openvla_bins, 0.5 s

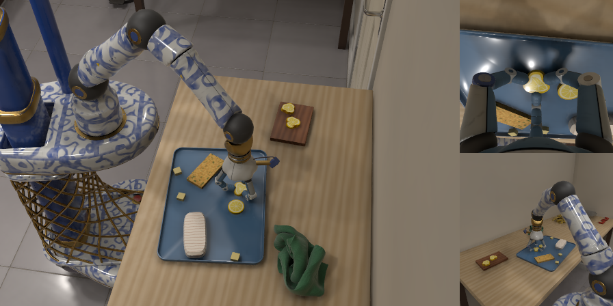R 31 101 1567, 4 64 77, -49 69 -54, 28, tips 0 -22 133, 19 10 132, -19 11 132. Base. Camera 1274, -3 -64 -77

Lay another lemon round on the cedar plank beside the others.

132 112 118 126 132 125 22 128 127 128 128 128 128 127 129 128 128 128 128
